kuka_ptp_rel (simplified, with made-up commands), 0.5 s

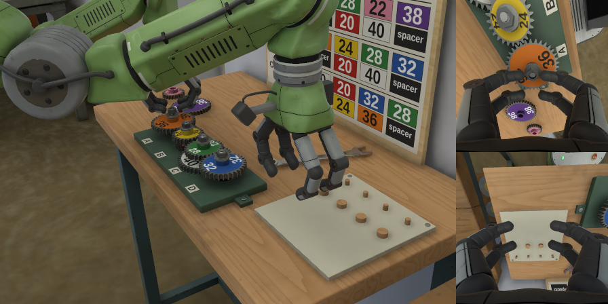R joints 29 -15 59 66 124 143 5, 431 -388 106, 0 0 -100, 0 100 0, 55, tips 19 -35 135, 18 35 135, -18 35 135, -18 -35 135. L joints -22 -3 20 96 119 149 116, 425 56 62, 0 0 -100, -90 43 0, 21, tips 19 19 130, 18 -19 130, -18 -18 131, -18 18 130. Torso joints 808. Base. Camera 92 -864 466, 39 79 -47, 88 -47 -7

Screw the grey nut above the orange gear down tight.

R: GRIP(54.9)
L: PTP_REL {A1 -0.05, A2 0.09, A3 -1.66, A4 2.04, A5 -0.98, A6 1.21, A7 13.06}
L: GRIP(20.4)
L: SET_thumb({thumb_x 0.0, thumb_y -1.9, thumb_z -0.2})
L: SET_index({index_x 0.0, index_y 2.2, index_z 0.1})
L: SET_middle({middle_x 0.0, middle_y 1.5, middle_z 0.0})
